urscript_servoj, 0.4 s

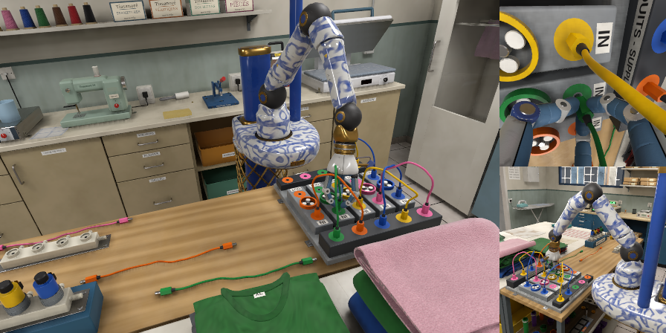R joints -25 32 -18 113 -12 22 53, 545 29 77, 28 -19 -94, 80 -50 33, 9, tips 0 -13 143, 11 7 143, -10 7 143. Torso joints 585. Base. Camera 1168 -388 612, -85 21 -48, 27 96 -7
servoj([-0.4298, 0.5596, -0.3059, 1.9798, -0.2049, 0.3863, 0.9299])
rq_move(238)
set_thumb([0.000, -0.013, 0.143])
set_index([0.011, 0.007, 0.143])
set_middle([-0.010, 0.007, 0.143])
set_torso([0.585])
set_base([0.000, 0.000, 0.0000])

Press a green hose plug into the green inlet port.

servoj([-0.4277, 0.5737, -0.3044, 1.9786, -0.2035, 0.3747, 0.9305])
rq_move(206)
set_thumb([0.000, 0.013, 0.125])
set_index([-0.023, -0.012, 0.110])
set_middle([0.024, -0.011, 0.110])
